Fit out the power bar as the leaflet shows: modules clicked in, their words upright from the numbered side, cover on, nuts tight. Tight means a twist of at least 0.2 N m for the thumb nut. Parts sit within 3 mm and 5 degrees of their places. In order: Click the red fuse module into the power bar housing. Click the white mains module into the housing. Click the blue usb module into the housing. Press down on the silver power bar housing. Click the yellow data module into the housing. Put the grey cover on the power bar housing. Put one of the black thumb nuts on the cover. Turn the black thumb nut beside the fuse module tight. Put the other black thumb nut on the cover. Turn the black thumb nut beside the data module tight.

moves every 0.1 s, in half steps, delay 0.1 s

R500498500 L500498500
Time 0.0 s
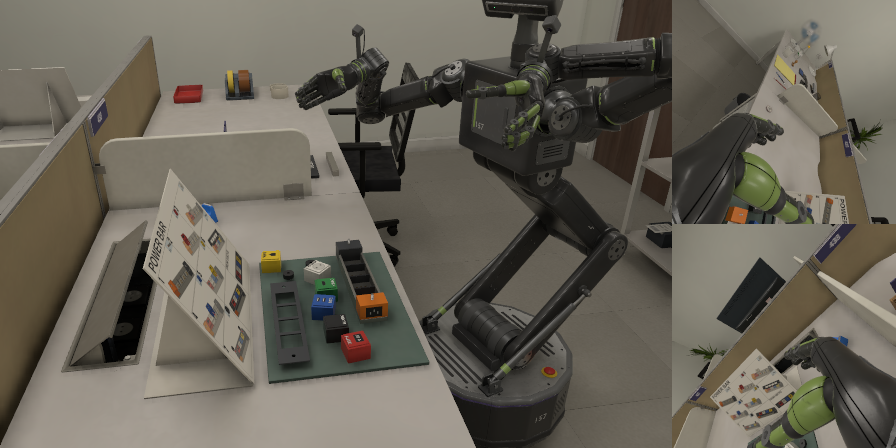C527 R491591616480514403405521522096t515488623i521606624m504606625r487607622l472604602e527630714 L569572503408513462460467586096t515512623i521394624m504394625r487393622l472396602e673555523

R500494500 L500494500
R500484502e500486500 L500484502e500486500
R500470502e502470502 L500470502e500470500
R500456502e500458500 L500458500e500460500
R500448500e496454496 L500448500e502456504
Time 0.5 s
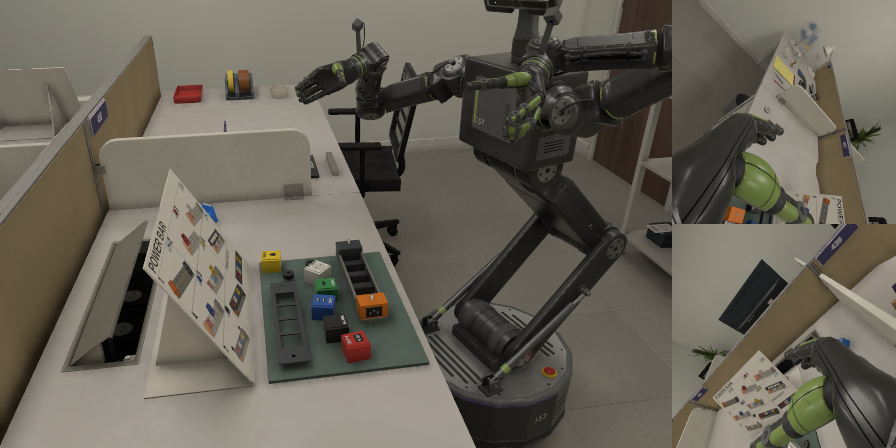C527 R491586616480514403405521522096t515488623i521606624m504606625r487607622l472604602e527627714 L569567503408513462460467586096t515512623i521394624m504394625r487393622l472396602e673551523

R500452500e498456496 L500452502e502458502
R500460500e500460500 L502458502e500460500
R502460500e500460500 L502458500e500460500
R502458502e500460500 L500458500e500460500
R500460502e500462500 L500460502e500460500
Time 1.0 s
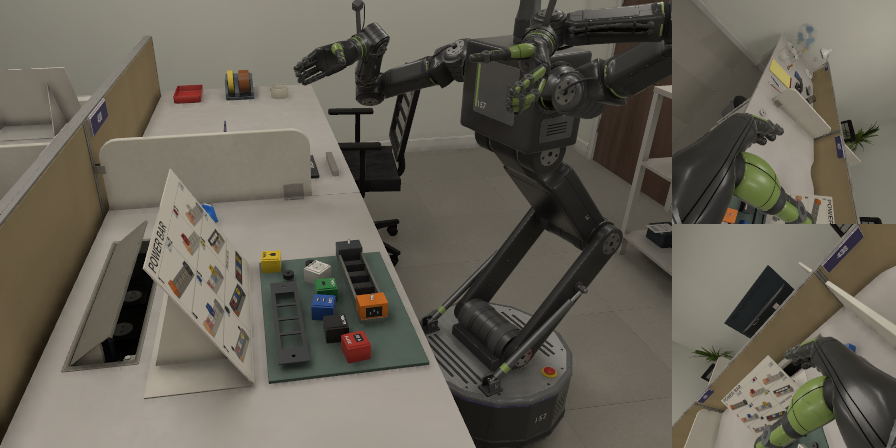C527 R491574616480514403405521522096t515488623i521606624m504606625r487607622l472604602e526615713 L569555503408513462460467586096t515512623i521394624m504394625r487393622l472396602e673540524

R500460500e500462500 L500460502e500460500
R500458500e500460500 L502458502e500460500
R502460502e502460502 L502458500e500460498
R502464502e504462504 L502464500e498460496
R502474502e506470506 L500476502e498468496
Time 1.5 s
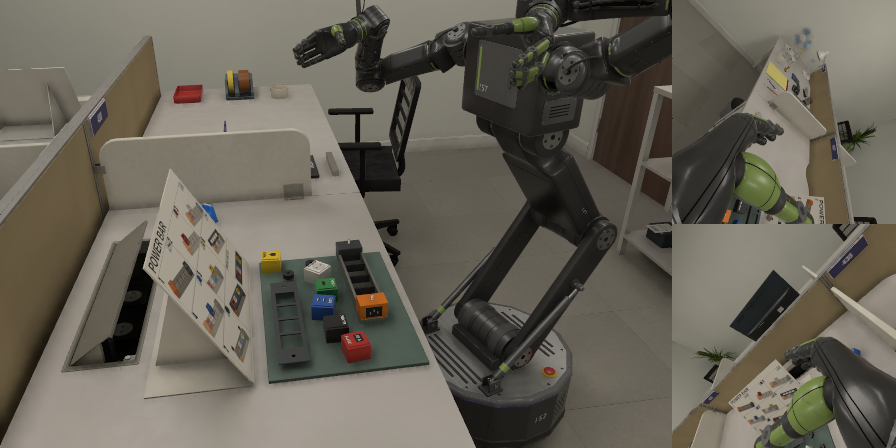C527 R491563616480514403405521522096t515488623i521606624m504606625r487607622l472604602e526604713 L569544503408513462460467586096t515512623i521394624m504394625r487393622l472396602e673529524

Re504486504 Le498484498
L502498502
hold
hold
hold
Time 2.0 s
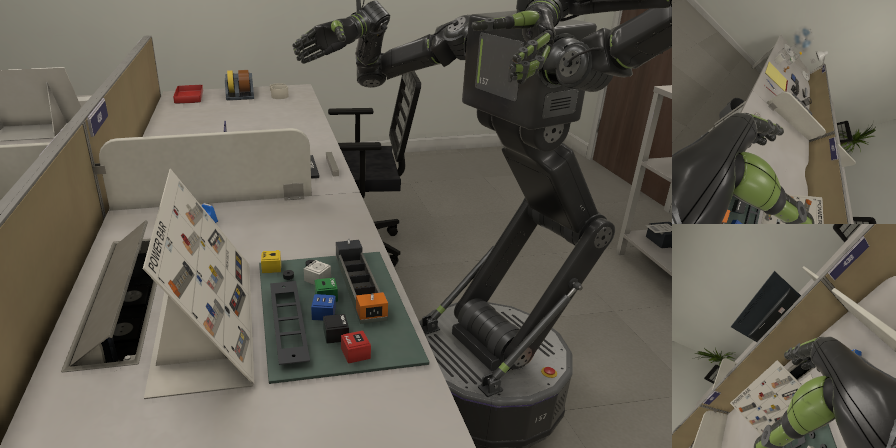C527 R491561616480514403405521522096t515488623i521606624m504606625r487607622l472604602e527600714 L569542503408513462460467586096t515512623i521394624m504394625r487393622l472396602e673525523

hold
B503505500
B507513500
B512523500
B516532500
B521540500
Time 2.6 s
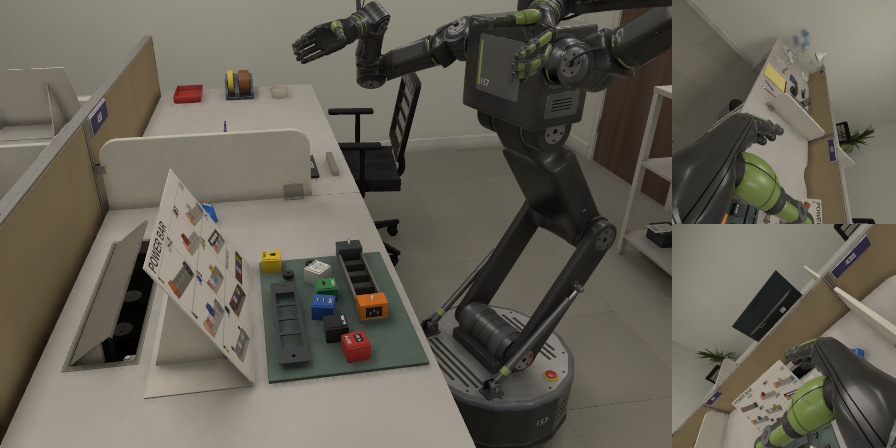C527 R491561612480513403405521522096t515488623i521606624m504606625r487607622l472604602e527600708 L568541499408513462460468586096t515512623i521394624m504394625r487393622l472396602e673525517

B524547500
B527552499
B529555499
B530558500
B530559500
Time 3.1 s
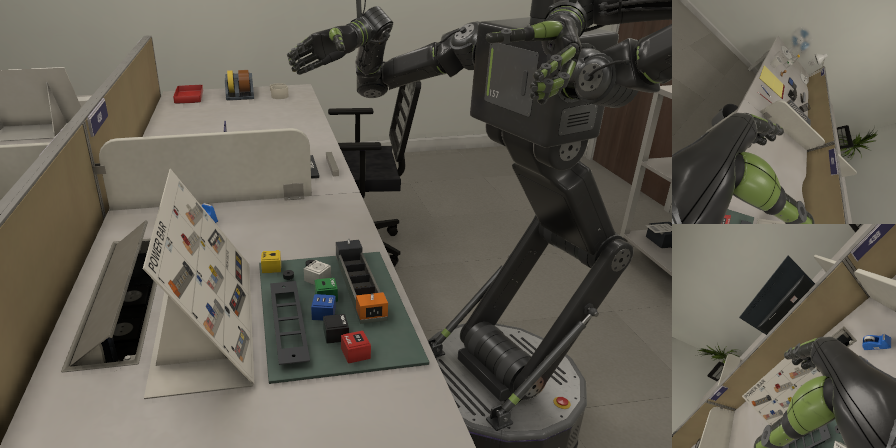C527 R490561580480514403405521522096t515488623i521606624m504606625r487607622l472604602e526600678 L567542468408513463460467586096t515512623i521394624m504394625r487393622l472396602e672524488

B530558500
B528555500
B527552500
B524547499
B521540499
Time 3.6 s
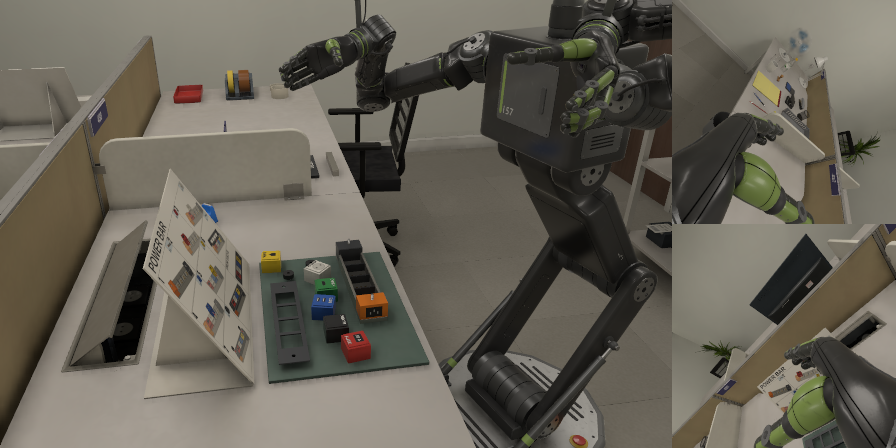C527 R489561545480514403405521523096t515488623i521606624m504606625r487607622l472604602e525600643 L566542432408513463460467586096t515512623i521394624m504394625r487393622l472396602e671525453

R500498508 B517532500
L500494508 B512523500
B507514500
hold
hold
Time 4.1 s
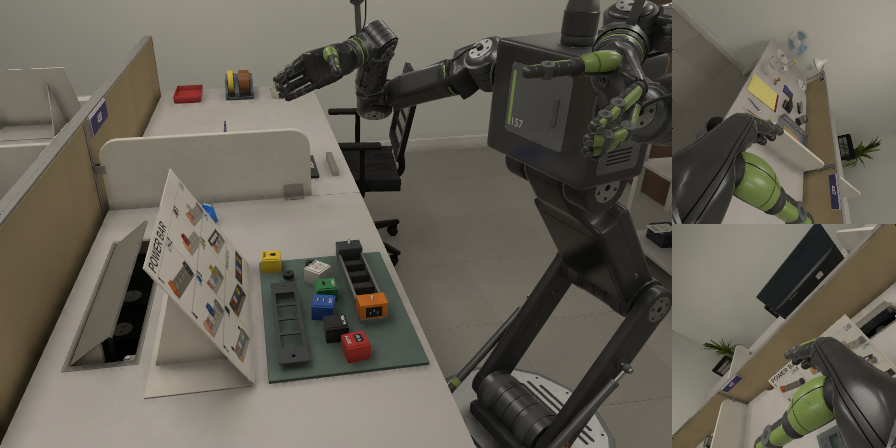C527 R488561527480514403405521523096t515488623i521606624m504606625r487607622l472604602e525600626 L565542414408513463461467586096t515512623i521394624m504394625r487393622l472396602e670524435

hold
hold
hold
hold
hold
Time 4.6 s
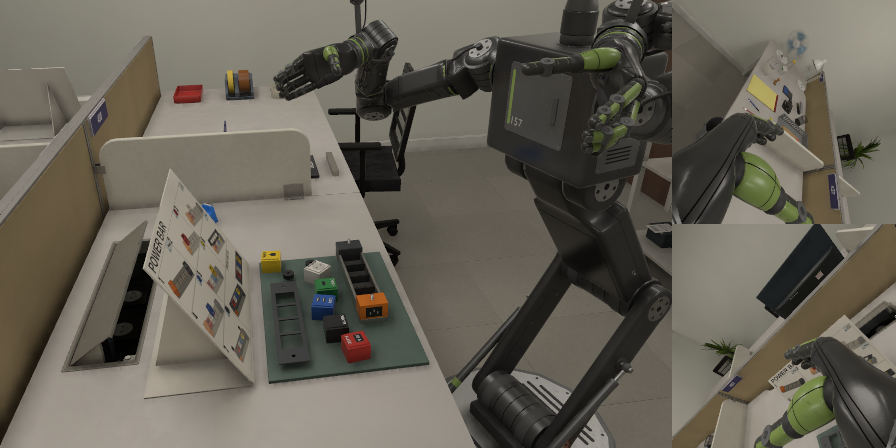C527 R488561528480514403405521523096t515488623i521606624m504606625r487607622l472604602e525600625 L565542415408513463460467586096t515512623i521394624m504394625r487393622l472396602e670524435

hold
hold
hold
Rr500498500
Ri501500500m501500500r500475500l501490505
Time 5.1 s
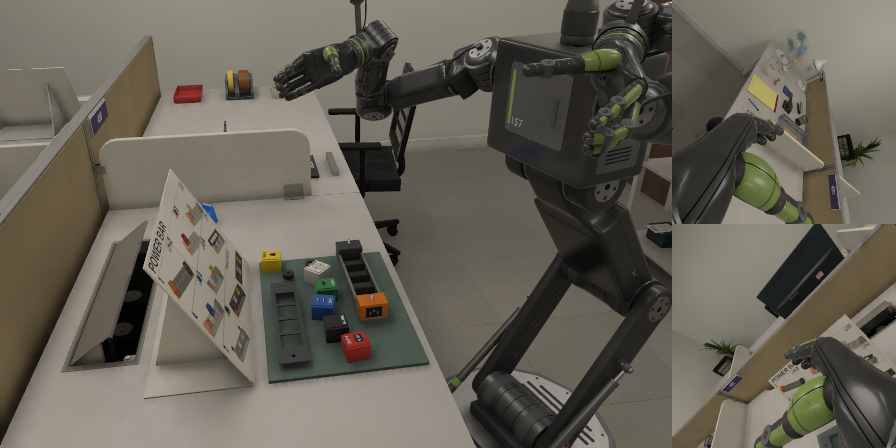C527 R488561527480514403405521523096t515488623i521606624m504606625r487607622l472604602e525600625 L565542415408513463460467586096t515512623i521394624m504394625r487393622l472396602e670524435

Ri502500500m502500500r501445484l504460505
Rr502440459l507438484
Ri502500500r503460446l506447457
Rr501486461l503474455
Rr501498483l500497472
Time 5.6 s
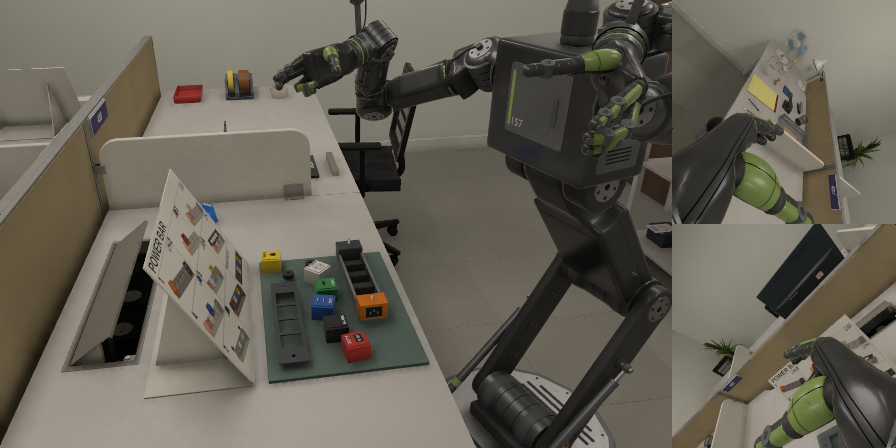C527 R488561527480514403405521523096t515488623i523605624m506606625r489542584l478542589e525600625 L565542415408513463460467586096t515512623i521394624m504394625r487393622l472396602e670524435

Rr500500495l500500493
R502500500500500498500i500497501l501501496
R500506498498498490500t500513504i499491503m500493501r500501498
R496516494493496476500t500505501i500494501m500495500r500500499
R493528486486492457500t500505501m500496500l500500499
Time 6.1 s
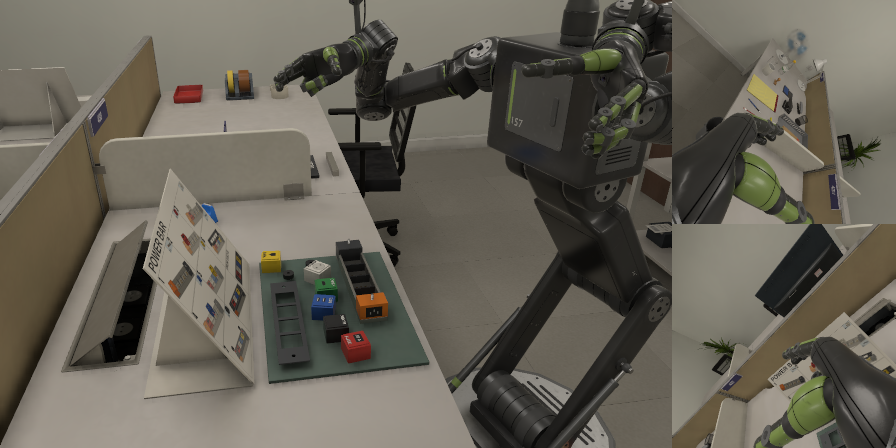C527 R488562527481514403406524522096t515490624i524602625m506605626r490540566l479539560e524600625 L565542415408513463460467586096t515512623i521394624m504394625r487393622l472396602e670524435

R493538480479488439500t500502499i500499499m500497499r500500501
R497542474472486425500i500498500m500496500
R501536472468486417500t500504500i500496500m500495500
R505524470466488414500t500503500i500496500m500495500
R509512470464490412500t500505500m500495500
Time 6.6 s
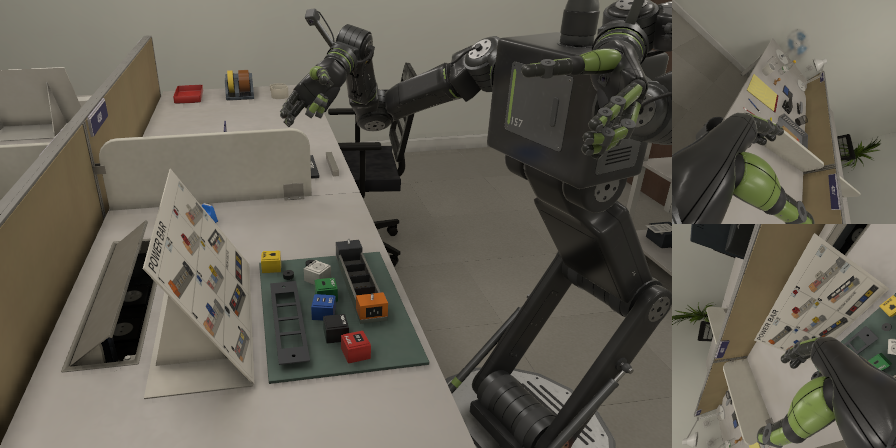C527 R487571521496498400436577501084t515498624i524596626m506598625r490540566l479539559e524606619 L565542415408513463460467586096t515512623i521394624m504394625r487393622l472396602e670524435

R509500470464492414500t500505500i500497500m500495500
R507492472464492416500t500505500i500496500m501495500
R505484472462494414500t500504500m501495500e505532446
R501482474466496422500i500497500m500496500e506528454
R501488486480496455500t500504500i500499500e500500496
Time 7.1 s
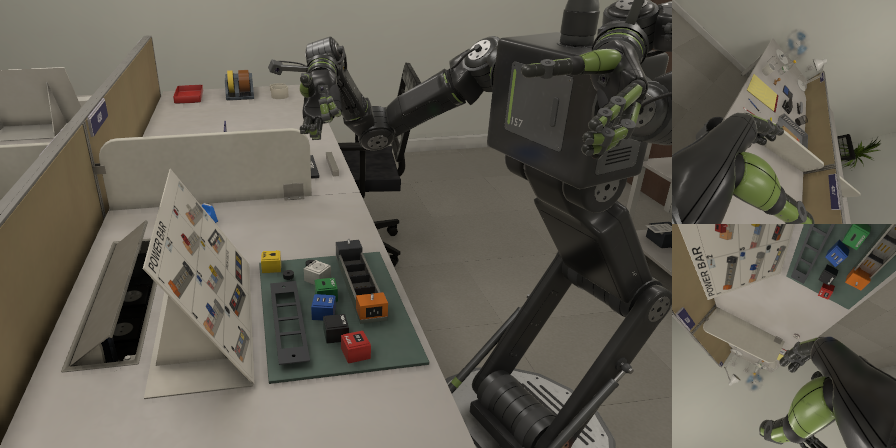C527 R488570512489468406514593466071t515504624i523590626m507590625r490540566l479539559e525614606 L565542415408513463460467586096t515512623i521394624m504394625r487393622l472396602e670524435

R502494498t500515499i500493500m500493499r500500498l500500498e494474538
Rt500501500i500501500m500499500r500500499l501500500e491462553
Rt500497500i500499500m500501500l500500501e490460551
Rr500500501l500500501e492458544
R500492496493500480500t500499500i500496500m500499500e493472520
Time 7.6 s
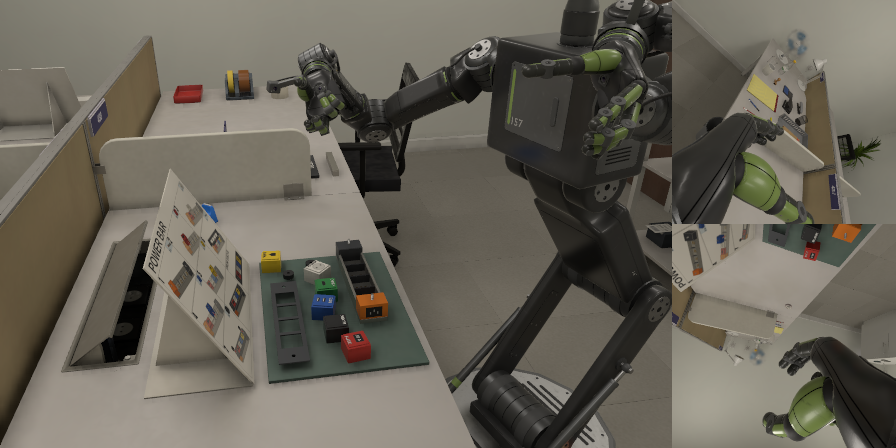C527 R487568510484462409533585459062t515510624i524588626m506586625r490540565l479539559e523608613 L565542415408513463460467586096t515512623i521394624m504394625r487393622l472396602e670525435

R497480482479498443500e497504486
R495474472470494419500e498524462
R494472468468494411500
R496474464470494409500m500499500
R498476458472494411500
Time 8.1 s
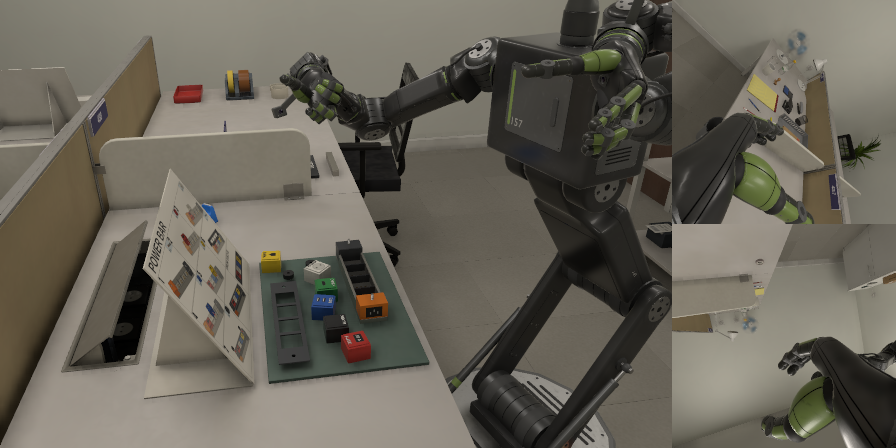C527 R485563505465460416571547448061t515509624i523584626m506585625r490540566l478539560e522609610 L565542415408513463460467586096t515512623i521394624m504394625r487393622l472396602e670525435

R502482450474494411500
R503492440478494409500
R505504430480494409500
R508514420481494407500
R514526413485496407500
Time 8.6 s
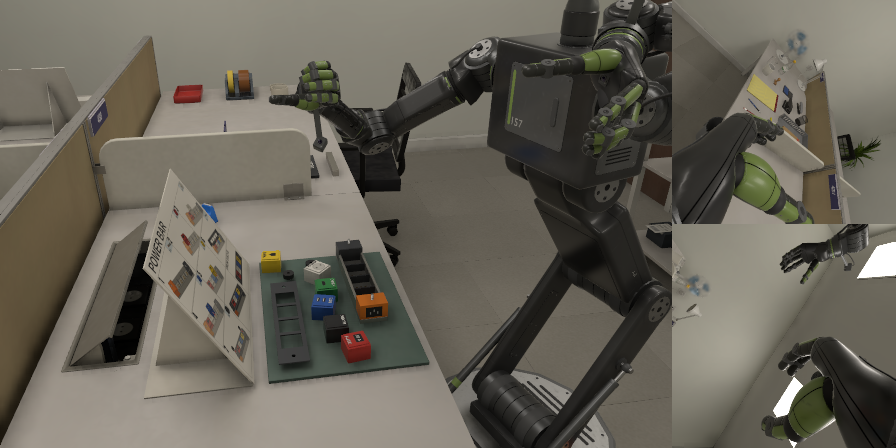C527 R484561489443483420579463451060t515509624i523584626m506584625r490540566l478539560e522613597 L565542415408513463460467586096t515512623i521394624m504394625r487393622l472396602e670524435

R522538411490498408500
R528552413494500408500
R530566418500504410500
R530580426506510416500
R533592434510514419500
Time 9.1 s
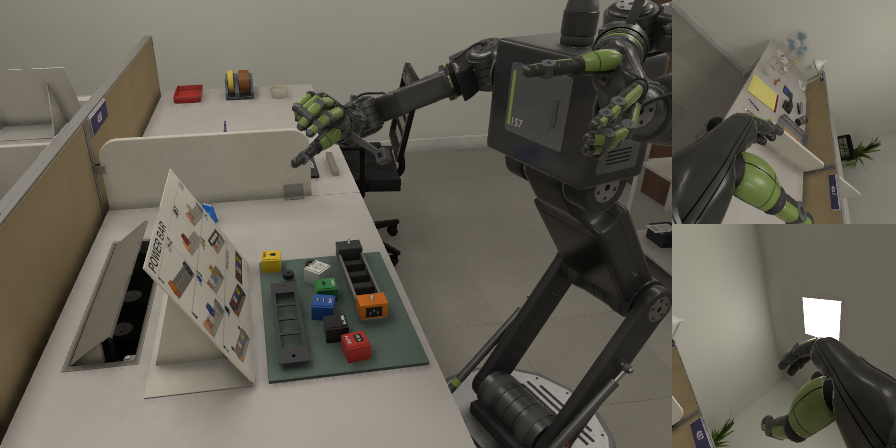C527 R490575464449528419520412457060t515509624i523584626m506584625r490540566l478539560e514599588 L565542415408513463460467586096t515512623i521394624m504394625r487393622l472396602e670524435

R533600446516518425500
R532606460521520431500
R531610472523524437500e513504443
R529612485527526445500e513498445
R528612499532530450500e516500449
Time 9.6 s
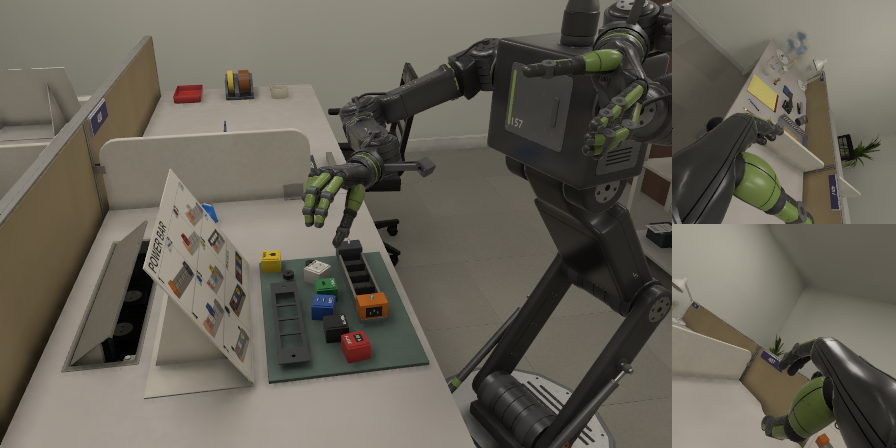C527 R499606450470569434452429448060t515509624i523584626m506584625r490540566l478539560e516597572 L565542414408513463460467586096t515512623i521394624m504394625r487393622l472396602e670524435

R525612513536534454500e520510451
R525610527538536460500e524516453
R524606541542538466500e526516455
R523596551545538472500e526514457
R519580555543534480500
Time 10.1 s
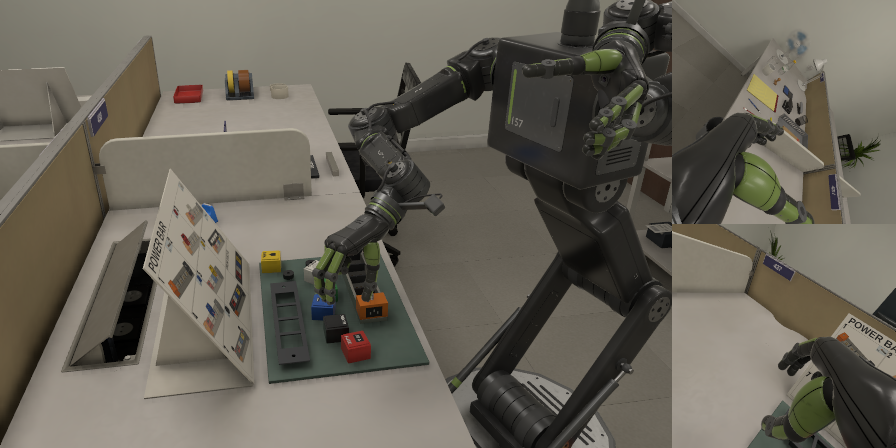C527 R506638456489594469415475454060t515509624i524584626m506584625r490540566l478539560e521600559 L565542414408513463460467586096t515512623i521394624m504394625r487393622l472396602e670524435

R514556547535526486500
R510532536524518491500
R505514522514510495500
R502504510
hold
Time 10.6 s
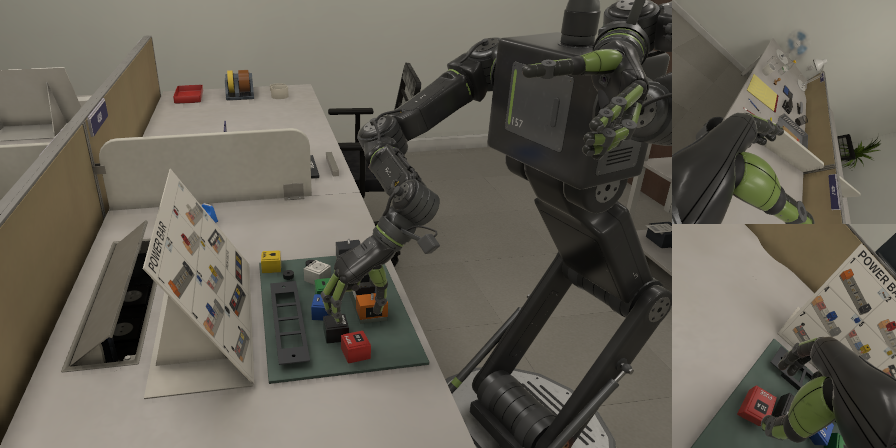C527 R510653467498600498405497470060t515509624i524584626m506584625r490540566l478539560e526603553 L565542414408513463460467586096t515512623i521394624m504394625r487393622l472396602e670524435

hold
hold
hold
R500496502
R500494504
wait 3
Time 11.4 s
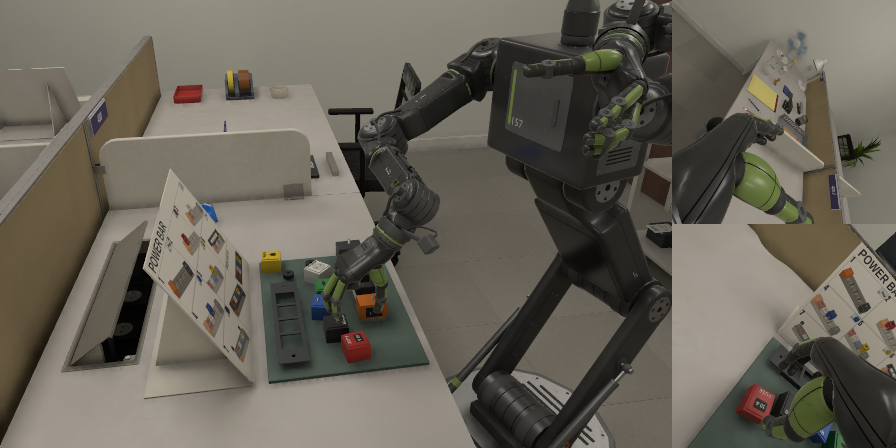C527 R510653468498600499405498470060t515509624i524584626m506584625r490540566l478539560e525602553 L565542415408513463460467586096t515512623i521394624m504394625r487393622l472396602e670524435

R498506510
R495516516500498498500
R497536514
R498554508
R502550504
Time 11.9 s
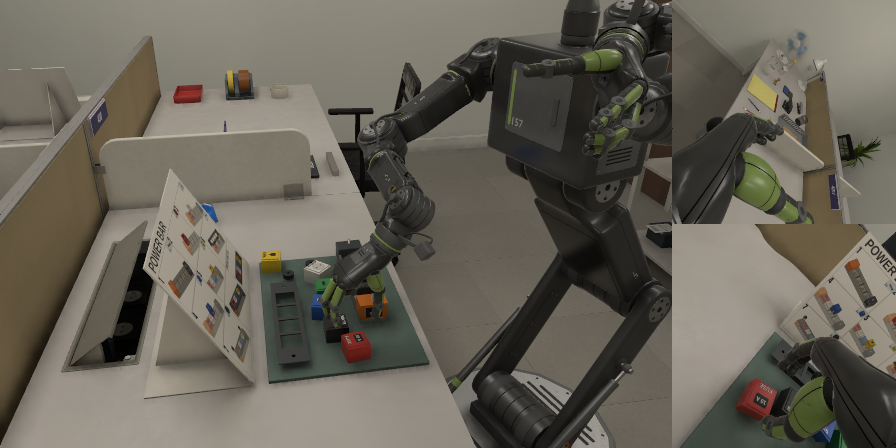C527 R509659470499600499405499470060t515509624i524584626m506584625r490540566l478539560e525605555 L565542415408513463460467586096t515512623i521394624m504394625r487393622l472396602e670524435

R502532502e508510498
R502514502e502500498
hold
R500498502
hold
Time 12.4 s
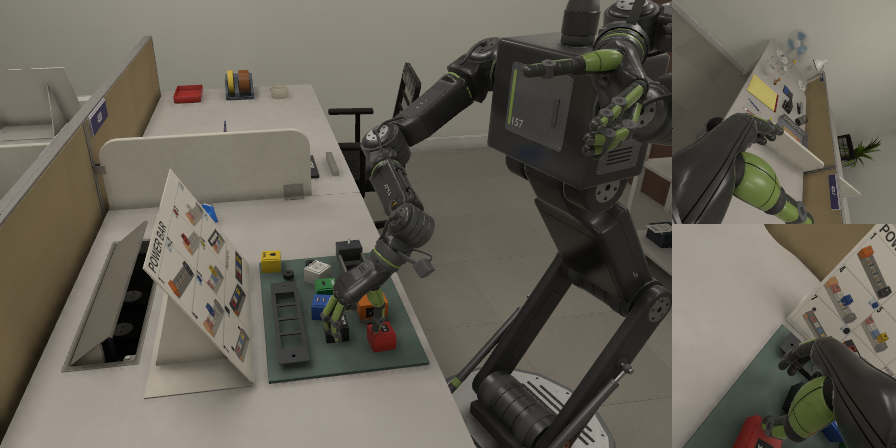C527 R510665470499600499405498470060t515509624i524584626m506584625r490540566l478539560e527608555 L565542414408513463460467586096t515512623i521394624m504394625r487393622l472396602e670524435

hold
R512496509
R529496519498502502500
R548498530498504502500
R560498537500506500500
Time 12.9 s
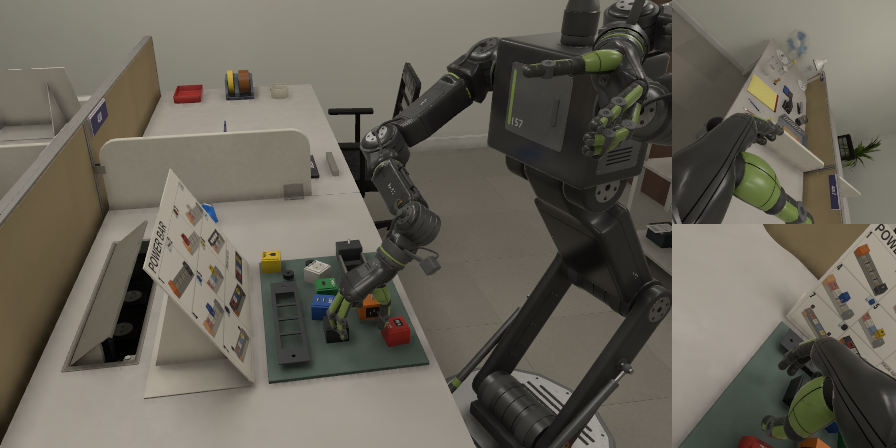C527 R514665472498600498404497471060t515509624i524584626m506584625r490540566l478539560e527608557 L565542414408513463460467586096t515512623i521394624m504394625r487393622l472396602e670524435

R552498532
R533498522500502500500e500504506
R517498511
hold
hold
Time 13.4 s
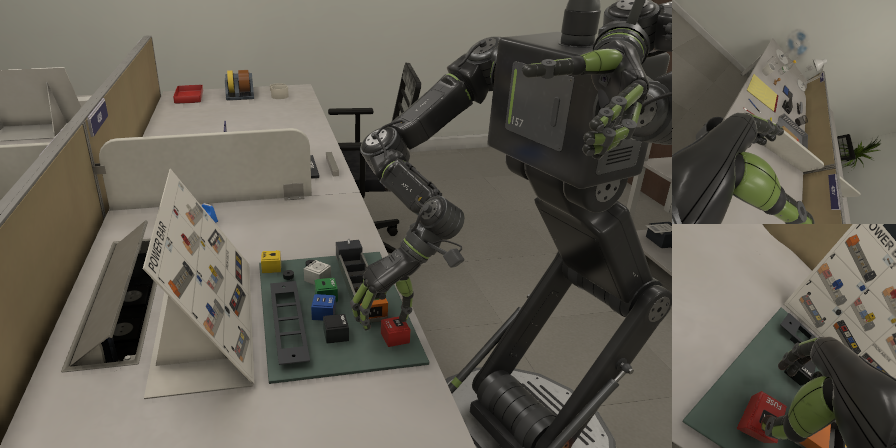C527 R523665478498600498404497473060t515509624i524584626m506584625r490540566l478539560e527611560 L565542414408513463460467586096t515512623i521394624m504394625r487393622l472396602e670524435

hold
R512500509
R523502515
R527502519502500498500
R525504517
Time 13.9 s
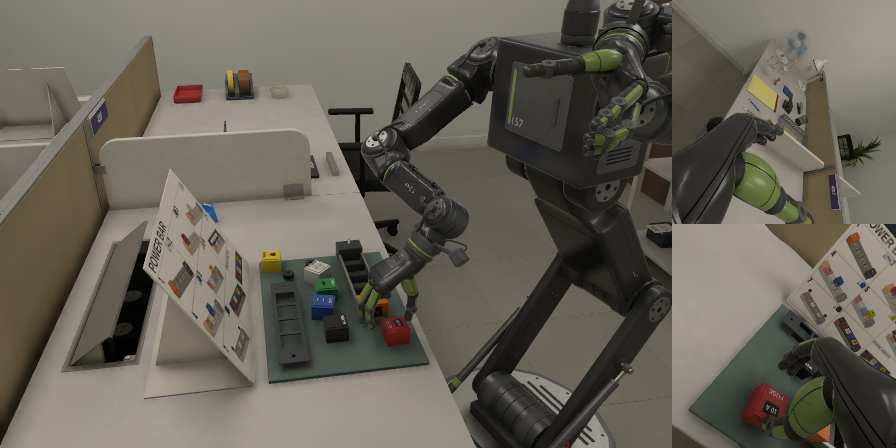C527 R527666479498600498404498473060t515509624i524584626m506584625r490540566l478539560e528612561 L565542415408513463460467586096t515512623i521394624m504394625r487393622l472396602e670524435

R517510511
R506516506t500506500i500495500m500494500
R500518502t500512500i500489500m500488500
R500516502i500489500
R500508502t500512499i500495499m500495499r500500499l500500499
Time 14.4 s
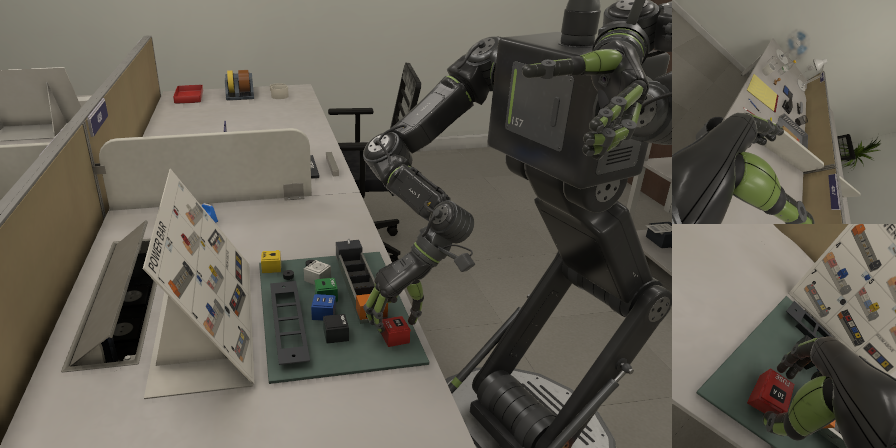C527 R529670481499600499404499473045t515516625i524577626m506576625r490540566l478539560e529615562 L565542414408513463460467586096t515512623i521394624m504394625r487393622l472396602e670524435

Rt502529492i499487497m500488496r500500497l501500497
Rt505545482i498479494m499479492
R500500502t505548479i498476493m499476491r500500497
Ri497474492m499474490r500500497l501500498
Rt504541484i498476494m499477492l501500498
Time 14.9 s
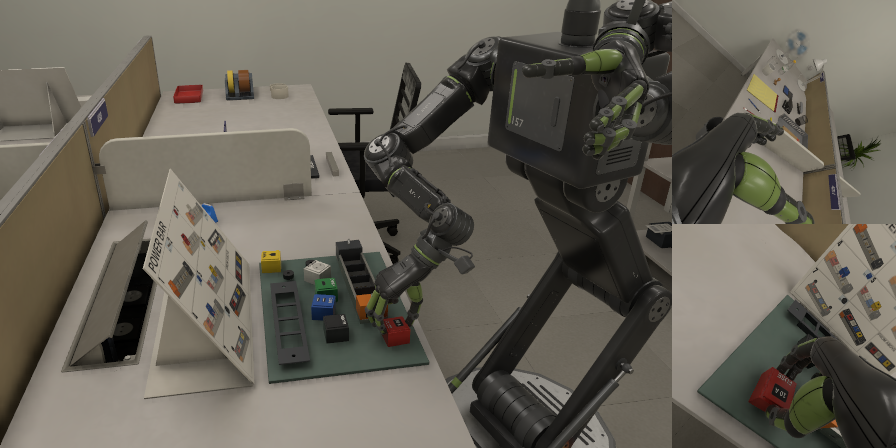C527 R529670481499600499404499473038t515521624i524575625m506575625r490540563l479539557e529615562 L565542415408513463460467586096t515512623i521394624m504394625r487393622l472396602e670524435

Rt503534488i498481495m499481494r500500497l500500498
Rt502527492i499485497m500486496r500500497l500500498
R500498502t501519495i499490498m500490497l500500498
R500488502t501511498i500494499m500494499r500501497l500501498
R500472502t500508499i500495500m500495500l500501498
R500448502t500507499i500496499m500496499e484478497
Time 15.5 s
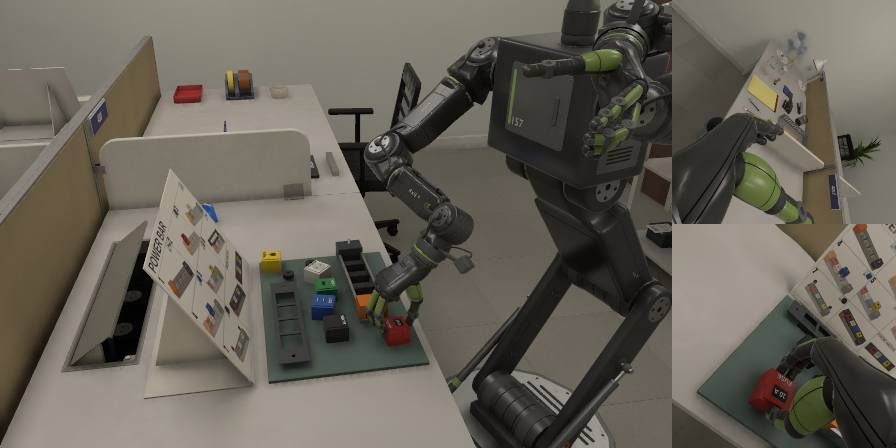C527 R529670481499600499404499473040t515519624i524574625m506574625r490540558l479540553e529615562 L565542414408513463460467586096t515512623i521394624m504394625r487393622l472396602e670524435

R500432504500498500500t501513498i499494499m500493498r499502499l500501499e478468497
R498428506500486500500t502519496i499492498m500491497
R496436510500470500500t502525494i499489498m500488497
R493462518500448500500t503529492i499486497m500486496l500501500
R489486525502430498500t502529492m499486496r500501499
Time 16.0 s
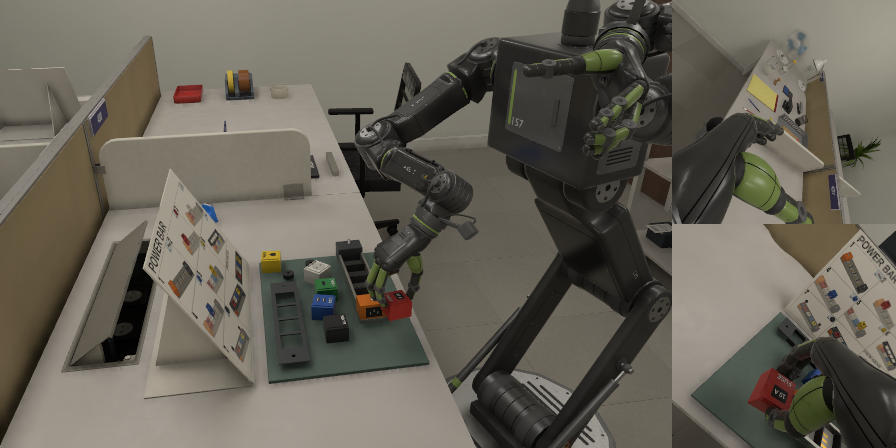C527 R529654482499600499407499462040t515519624i524574625m507574625r490542556l478541551e523608564 L565542414408513463460467586096t515512623i521394624m504394625r487393622l472396602e670524435

R489498529502422498500e464464582
R489498527500420498500t502527493e468458580
R489498527500420498500t502525494i499488498m500487497e475458571
R489498527500420498500t502523495i499489498m500489497e481456559
R489500527500422498500t502521495i499490498m500490497e484454543
